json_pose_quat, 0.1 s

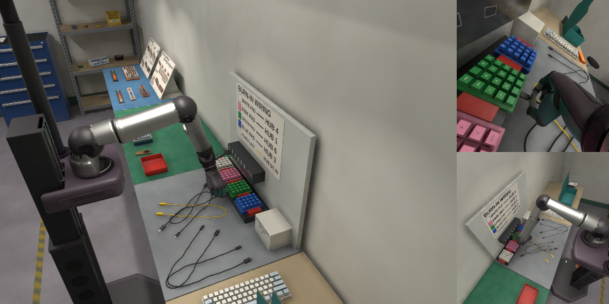R 558 28 838, 12 -2 -99, -3 -100 2, 0, tips 17 37 107, 19 52 108, 7 44 65, -10 43 58, -21 41 52. Base. Camera 150 -1077 1838, 31 78 -54, 92 -38 -2
{"arm": {"position": [0.558, 0.028, 0.838], "rotation": [0.010, 0.998, -0.017, 0.062], "gripper": 0.000, "thumb": [0.017, 0.037, 0.107], "index": [0.019, 0.052, 0.108], "middle": [0.007, 0.044, 0.065], "ring": [-0.010, 0.043, 0.058], "little": [-0.021, 0.041, 0.052]}, "base": [0.000, 0.000, 0.000]}

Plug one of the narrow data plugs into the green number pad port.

{"arm": {"position": [0.557, 0.026, 0.838], "rotation": [0.010, 0.998, -0.019, 0.062], "gripper": 0.010, "thumb": [0.018, 0.028, 0.106], "index": [0.018, 0.066, 0.107], "middle": [0.006, 0.044, 0.073], "ring": [-0.010, 0.041, 0.062], "little": [-0.021, 0.040, 0.056]}}
